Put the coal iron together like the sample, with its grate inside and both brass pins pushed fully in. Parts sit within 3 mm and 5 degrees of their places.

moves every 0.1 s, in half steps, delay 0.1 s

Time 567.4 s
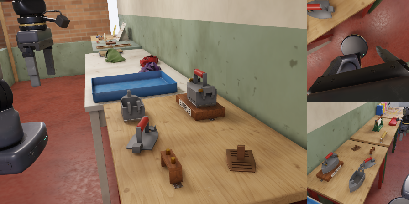C519 R427541426500600499503499400110e356470472

hold
B501497500
B505490500
B511480500
B517470500
B521461500
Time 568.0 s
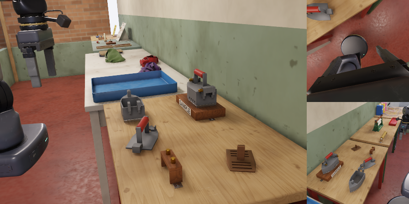C519 R430540421500600499503499400110e359470468

B524454500
B528448500
B530445499
B531442499
B531442500
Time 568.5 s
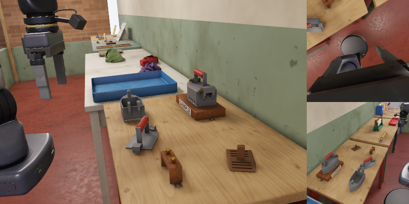C519 R446541394500600499503499400110e373470443

B531443500
B529446500
B526451500
B523457500
B519465500
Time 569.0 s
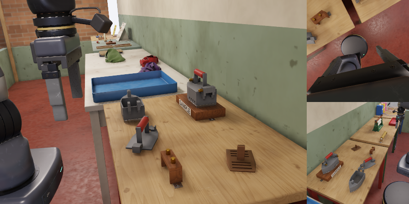C519 R463541365500600499503499400110e390470413

B514473500
B509483500
hold
hold
hold
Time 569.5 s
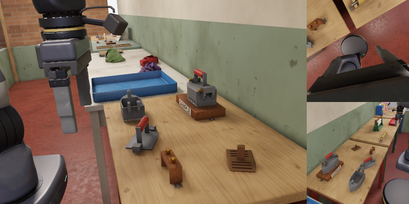C519 R469541355500600500503500400110e398470401

hold
hold
hold
hold
R512506510500496500460
R528516522500488500460
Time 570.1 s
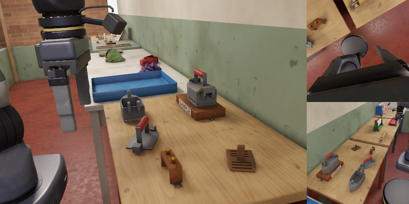C519 R468541356500600499503499400110e397470402

R550530540500480500460
R566540554500472500460
R578546564500468500466
R584548568502466500500
R586548570502464500500
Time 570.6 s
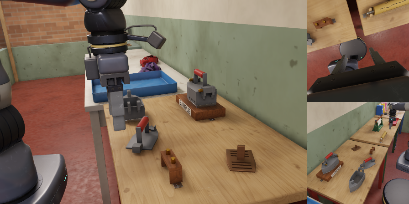C519 R485550369500600499526499404065e406470397

R586548570500464498500
R586550570500466498500
R586550570502466498500
R586548568502466498500
R586548570502464498500
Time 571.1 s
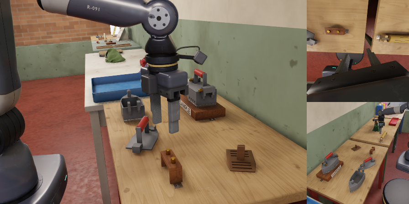C519 R508564388500600499556500417054e427474396

R586550570502464500500
R586550570500464500500
R588550570500464498500
R586548570502464498500
R586548568502466498500
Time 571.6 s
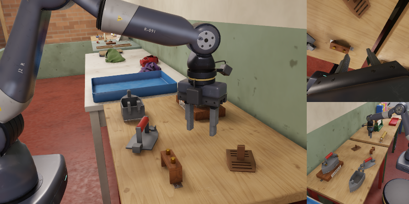C519 R532578408500600499580500440054e451485402

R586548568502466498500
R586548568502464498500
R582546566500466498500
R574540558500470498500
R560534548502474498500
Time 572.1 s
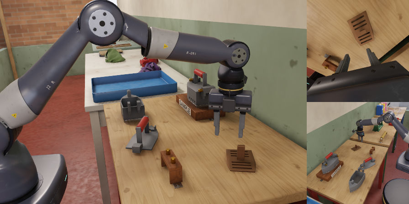C519 R555591426500600500595500468054e473505411

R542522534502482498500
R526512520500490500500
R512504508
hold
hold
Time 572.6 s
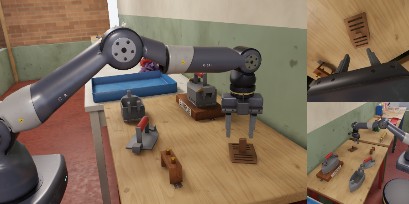C519 R563596433499600500598501480054e482520416

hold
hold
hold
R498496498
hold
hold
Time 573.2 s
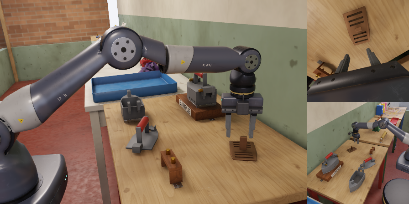C519 R563596433500600500598500479054e482520416

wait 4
R498492500500490498490
R500486504498478498500
R502486510496464496500
R504496514496454496500
R506500516494448496500
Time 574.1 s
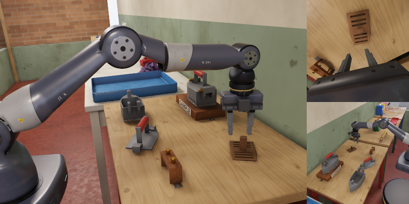C519 R564594434501600498600499495044e481519417

R506502516494446496500
R506502516494444494500
R506502516494446494500
R506502516494446494500
R506502516494446496500
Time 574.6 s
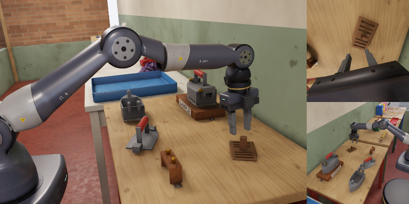C519 R566594439507600495590496544044e481520420

R508500518494446496500
R506502518494446496500
R506502518494446494500
R506502516494446494500
R506502516496450496500
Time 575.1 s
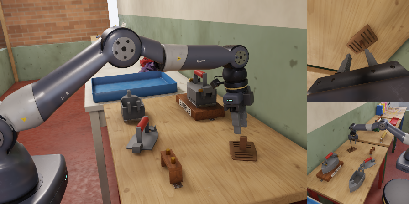C519 R568596444514599494557497582044e480520423

R506502516496454496500
R504500512496466496500
R500498506498478498500
R500498502
R500498498500498500500
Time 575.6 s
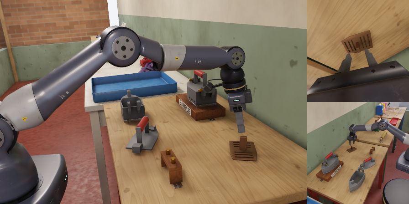C519 R569596448519598496523500597044e479520424

hold
R498498498
hold
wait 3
R504520498500500498481
R508540498
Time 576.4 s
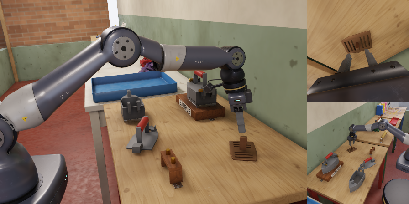C519 R570597448519598496522500597044e480521424

R508548498
R508540496
R506536496
R504530496
R502522498
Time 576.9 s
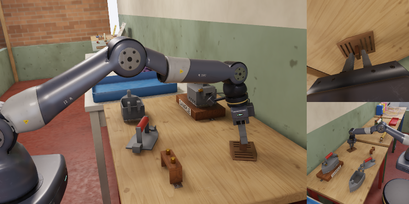C519 R572608447519598496522500598025e483527425

R502514498
hold
hold
R498498498500500500475
hold
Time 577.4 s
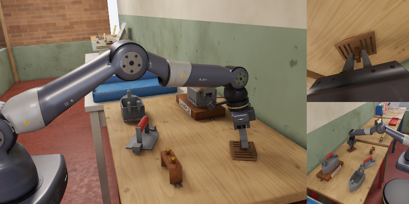C519 R573611447519598496522500598025e484530425

hold
hold
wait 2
R494482502502502500500
R488464508502508500500
R470448524500524500500
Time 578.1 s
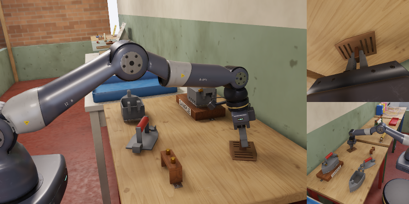C519 R572611447519598496523500597012e483529425

R450444542500540500500
R436450552500550500500
R432458556500554500500
R432466556500556502500
R432468558500556502500
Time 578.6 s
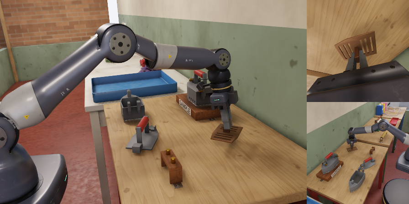C519 R560599459517598489556499583012e475518432

R432472556500556500500
R430470558500554500500
R430472558500554502500
R430474558500556502500
R432476558500556500500
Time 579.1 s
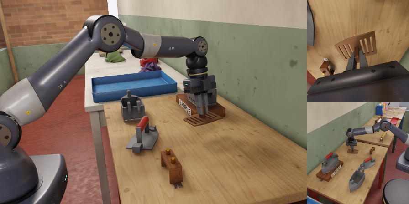C519 R542591475509598483590500544012e467513441

R432476558500554500500
R430480558500554500500
R430482560500556500500
R432482560502556500500
R432482558502554500500
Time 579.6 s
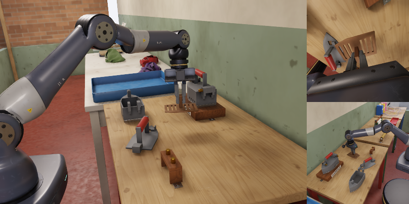C519 R523586492499598481600500494012e460513449

R432482558500554500500
R430484560500556502500
R432488560500556502500
R432488560500554500500
R432488560500554500500
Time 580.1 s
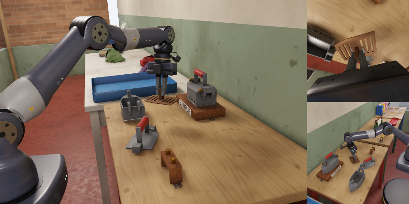C519 R506583509489598484583500445012e455514456

R432488560500556500500
R432492560500556500500
R432492560500554500500
R438492558502552500500
R444494552502546500500
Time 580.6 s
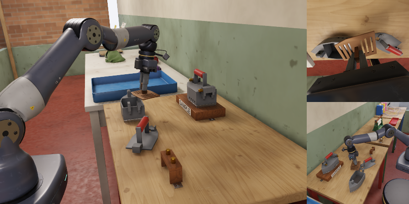C519 R487581526483598491546500411012e448515463

R458496536500534500500
R472496522500522500500
R488496510
R496496500500504500500
hold
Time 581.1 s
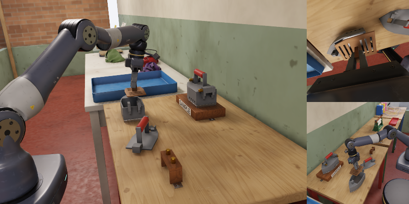C519 R478581536481598497519500402012e444516466

hold
R500496498
hold
hold
R486514512
R474534526500498498500
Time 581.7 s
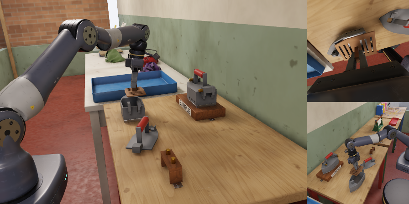C519 R478581536481598497519500402012e444516466

R472548526
R480552516500498498500
R490546506
R496538502
R498536498
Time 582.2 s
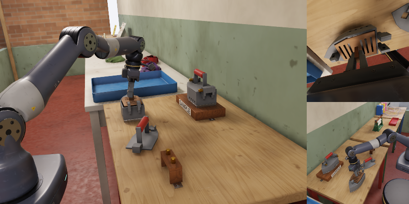C519 R473594541483598496520500402012e442521470

R498540498
R498542498
R500538498
R500528498
R500518498
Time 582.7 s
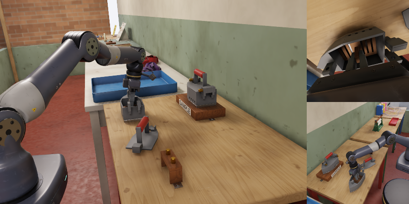C519 R473606541482598496520500402012e443525472

R498510498
R498504498
R498500498
hold
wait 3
R500500498500500500510
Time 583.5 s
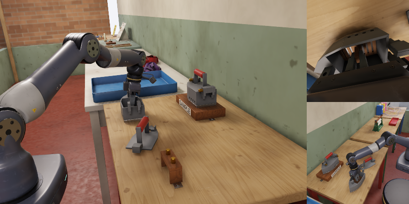C519 R473608541482598496520500402012e443526472

R500500498500500500508
hold
R498498498500500498500
hold
hold
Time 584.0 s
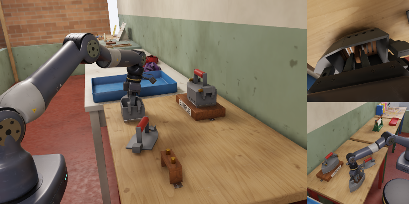C519 R473609541483598496520500402020e443526472

hold
R500480498500500500516
R500456496
R502424488502496500500
R504404474502488498527
R512422438504472496500
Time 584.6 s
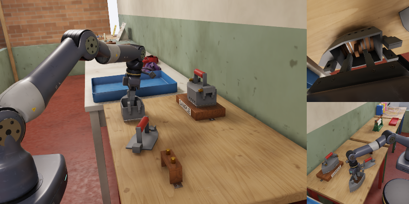C519 R473600540483598496521500402036e442522470

R520460402504454494500
R524484384506446494500
R524496384506444494500
R526500384506444494500
R526502384506442492500
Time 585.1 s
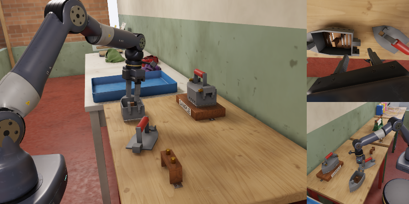C519 R478589516489599495558502419060e440499454

R524502382508442492500
R524500386506444494500
R522500394506450494500
R520500410504456494500
R514500434502468496500
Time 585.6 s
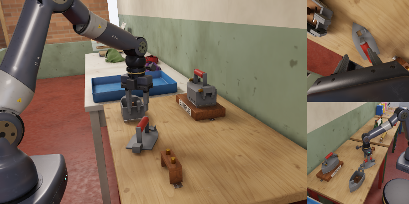C519 R485590486497600499591502458060e437485435

R508500460502480498500
R502500480500490498500
hold
hold
hold
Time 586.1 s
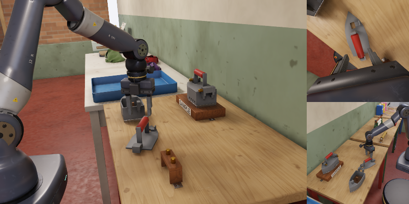C519 R487590476500600500597500475060e435482429

R500498498
hold
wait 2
R502504502502500500500
R506510504502498500481
R508520504
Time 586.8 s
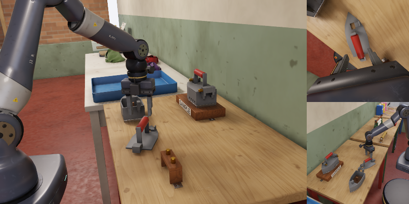C519 R487591477500600500597500475060e436482429

R506530504
R502538502
R500540498
R500536498
R500530498
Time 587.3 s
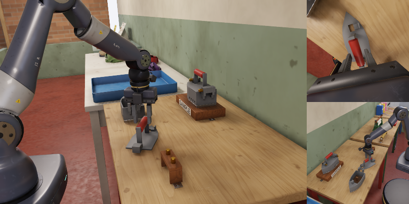C519 R489600478500600500597500475041e440486433

R498522498
R498514498
R500506498
hold
hold
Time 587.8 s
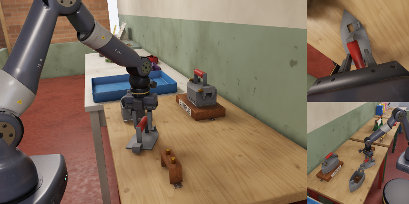C519 R489605477500600500597500475041e442488435

R498498498500500500476
hold
hold
hold
hold
hold
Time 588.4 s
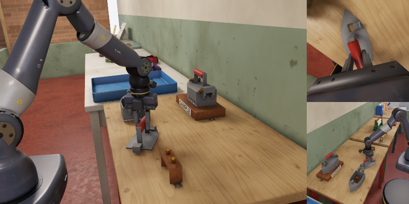C519 R488605477500600500597500475028e442488435

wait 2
R500482498
R500462500
R500430506502498498500
R498400514502496498500
R496388530502492496500
R496396550502488496500
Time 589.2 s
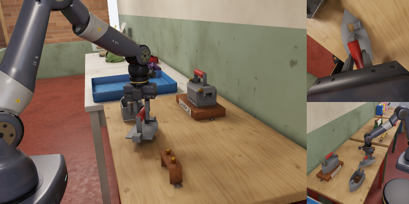C519 R489592479500600501597500477028e437484431

R494418576504482494500
R494442594506478492500
R494462608506476490500
R494476612506476490500
R494486612506474490500
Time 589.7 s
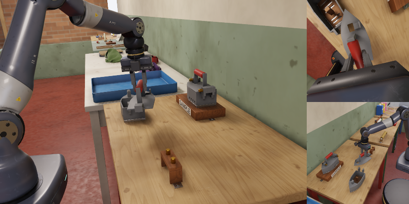C519 R488573501506600504600494494028e433485437

R494488608506474490500
R494492596506478490500
R494494578506482492500
R496494552504488494500
R498494532504492496500
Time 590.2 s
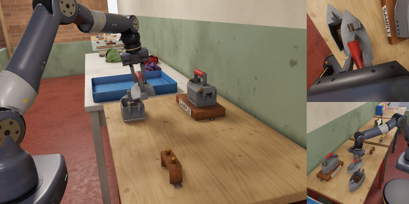C519 R486572528513599510598486515028e435495452

R498494514
hold
hold
hold
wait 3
R482496508
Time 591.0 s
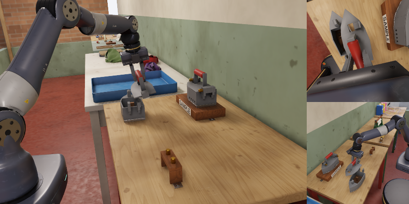C519 R486572533514598512597484518028e435497454

R466500518
R460502522
R462504518498500500500
R466504516
R470506514
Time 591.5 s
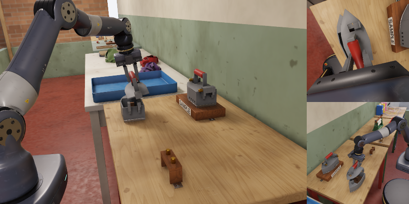C519 R478574538514598511597485518028e432498457

R476506512
R480508508
R486506502
R492506498
R496504496
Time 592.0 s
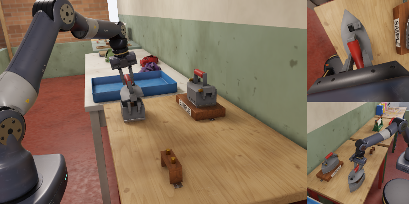C519 R473578541514598511597485518028e430499459

R496504494500502500500
R498502494498502502500
R502504496498500506500
R504508498496498510500
R504512500494498512500
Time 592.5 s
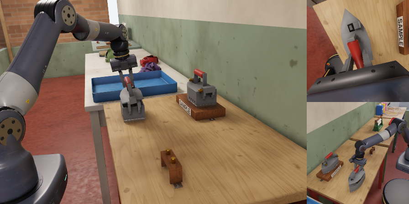C519 R473581540510599509598488518028e431500460

R506516502490500510500
R504518504490500508500
R504514502492500506500
R502510500494500506500
R502504500496500504500
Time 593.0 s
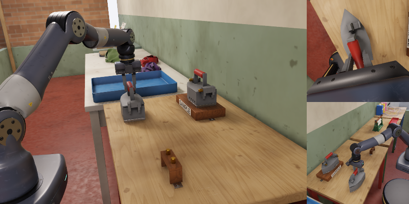C519 R474586541501600501598499519028e435509466

R500500500498500500500
R500498498
hold
hold
R500494498
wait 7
R500498498500500500510
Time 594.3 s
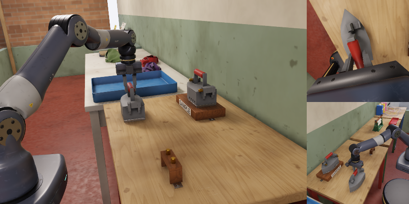C519 R474587542500600500598500519028e436512467

R500498498500500500508
hold
hold
hold
hold
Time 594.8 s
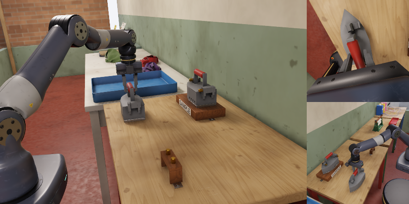C519 R475587542500600500598500519036e437512467

R498482498500500500516
R500464492498500500500
R504446466492498498500
R510442434482498494500
R514464398474496490500
R518496374466496490500
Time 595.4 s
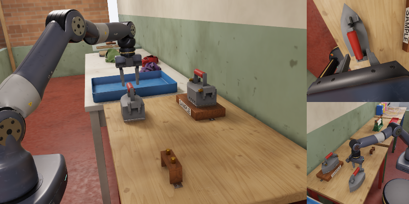C519 R476577535502600493598499520052e436507464

R522512364462494490500
R526516364462494488500
R528516366462494488500
R530516366462496488500
R534518368462496488500
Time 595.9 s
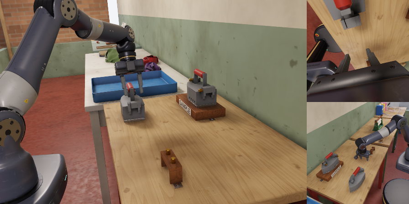C519 R482579500513592462597497526052e434496453

R534518368462494488500
R536520370462494488500
R538520372462496490500
R542522374462496490500
R544522372462494488500
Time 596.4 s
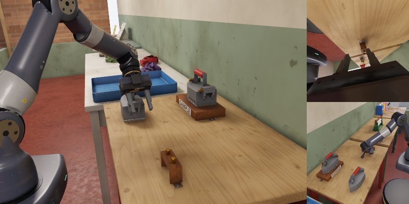C519 R491584465523572434595497531052e437493448

R544522376464494488500
R544524380464494488500
R540522394468494490500
R534518412472496492500
R524514436480498494500
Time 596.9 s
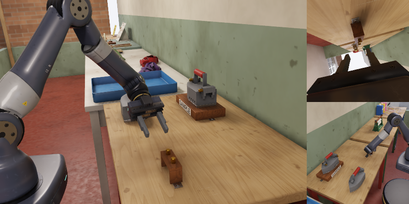C519 R502590433533544417593499536052e447497445

R516510460488498494500
R506504480
hold
hold
hold
